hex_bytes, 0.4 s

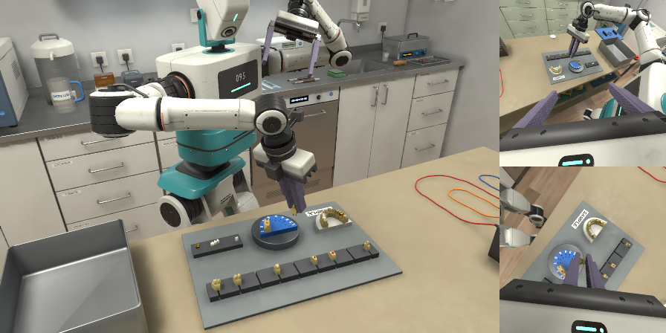R 91 481 721, 23 94 24, 73 -1 -69, 15. L 102 247 1097, -23 68 -70, -95 -31 1, 128. Camera 594, -2 46 89, 100 4 0

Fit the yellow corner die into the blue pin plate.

75153182A8E1832577EDD800800800800800800000
